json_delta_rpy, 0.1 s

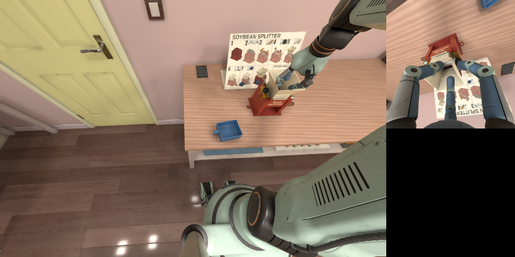R 411 -183 249, 17 -7 -98, 79 61 10, 32, tips 0 -24 146, 21 12 147, -21 12 146. Base. Camera 36 207 620, 46 -2 -89, -5 -100 0

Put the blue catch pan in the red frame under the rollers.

{"arm": {"position": {"x": -9.5, "y": 23.6, "z": -4.6}, "rotation": {"roll": 1.2, "pitch": -0.8, "yaw": -7.5}}}
